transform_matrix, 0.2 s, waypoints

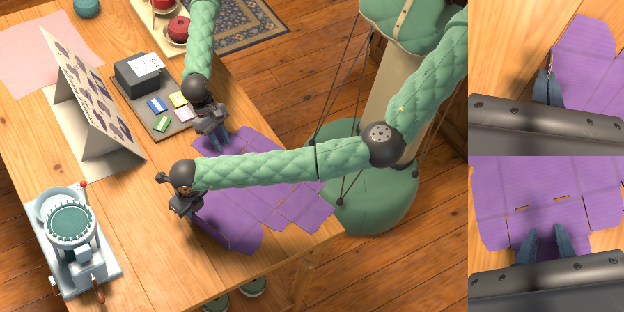R 742 -69 18, -12 56 -82, 98 21 0, 30. L 978 88 45, -8 -2 -100, -97 -21 9, 2. Base. Camera 1531 852 1641, -40 -43 -81, -79 61 6
right matrix: -0.169 0.979 -0.118 0.742 0.802 0.206 0.561 -0.069 0.573 0.000 -0.819 0.018; gripper: 0.030
left matrix: 0.211 -0.974 -0.085 0.978 -0.978 -0.210 -0.020 0.088 0.001 0.087 -0.996 0.045; gripper: 0.002
base: 0.000 0.000 0.000

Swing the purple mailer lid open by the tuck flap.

right matrix: -0.167 0.979 -0.119 0.742 0.805 0.205 0.557 -0.069 0.569 -0.003 -0.822 0.008
left matrix: 0.211 -0.976 -0.055 0.976 -0.978 -0.210 -0.010 0.087 -0.002 0.056 -0.998 0.067; gripper: 0.000
